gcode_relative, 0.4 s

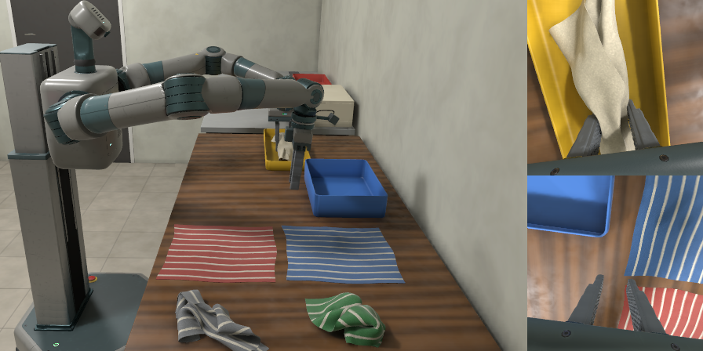R 712 -286 128, -9 0 -100, -1 -100 1, 40. L 715 328 21, 0 0 -100, -100 2 0, 36. Base. Camera 593 -1603 676, 2 93 -37, 100 -1 2

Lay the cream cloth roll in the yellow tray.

T2 G91 G1 X0.0 Y0.1 Z-1.6 A0.0 B0.0 C0.0 S46.4
